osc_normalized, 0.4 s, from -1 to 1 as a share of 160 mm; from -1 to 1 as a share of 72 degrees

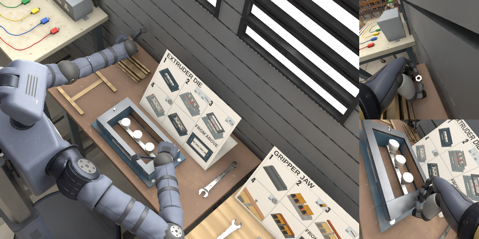R 427 -201 925, 0 -1 -100, 77 64 -1, 14, tips 17 26 107, 17 68 108, 6 44 74, -10 40 66, -21 39 59. L 727 360 848, 43 2 -90, 3 -100 0, 17, tips 17 -24 106, 17 -70 108, 6 -43 74, -10 -40 66, -21 -39 60. Base. Camera -144 -776 2677, 37 33 -87, 74 -67 6

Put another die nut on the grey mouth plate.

[0.000, 0.000, 0.000, 0.000, 0.000, 0.000, 0.70, 0.000, 0.000, 0.000, 0.000, 0.000, 0.000, 0.000, 0.000, 0.000, 0.000, 0.000, 0.000, 0.000, 0.000, 0.000, 0.001, 0.000, -0.006, 0.000, 0.000, 0.000, 0.75, 0.000, -0.029, -0.001, 0.001, 0.029, 0.000, 0.000, 0.000, 0.000, 0.000, 0.000, 0.000, 0.000, 0.000, 0.000, 0.000, 0.000, 0.000]
